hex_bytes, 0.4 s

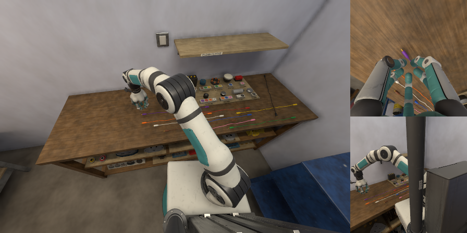R -237 651 558, 3 100 1, 98 -3 17, 24, tips 0 -20 147, 19 -6 146, 12 17 146, -12 16 146, -19 -6 146. Base. Camera 747, 0 81 58, 100 0 0

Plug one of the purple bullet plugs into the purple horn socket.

7FF7FA8C1800800800D7B800800800800800800800800800800800800800800800800800800
